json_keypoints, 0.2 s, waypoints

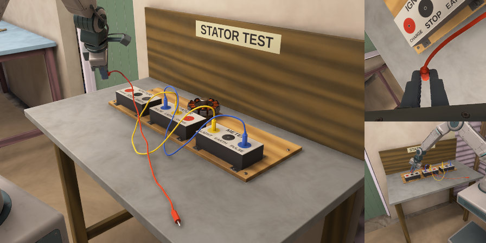R 655 320 154, 40 33 -85, -62 -58 -52, 11. Base. Camera -66 -541 491, 72 55 -43, 60 -80 -2
{"arm": {"points": [607.3, 280.4, 256.3, 665.3, 329.4, 162.0, 645.7, 311.1, 145.7]}, "base": [0.0, 0.0, 0.000]}

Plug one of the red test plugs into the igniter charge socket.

{"arm": {"points": [631.7, 296.8, 258.4, 690.9, 332.2, 159.6, 679.5, 318.3, 149.9]}, "base": [0.1, 0.0, 0.000]}
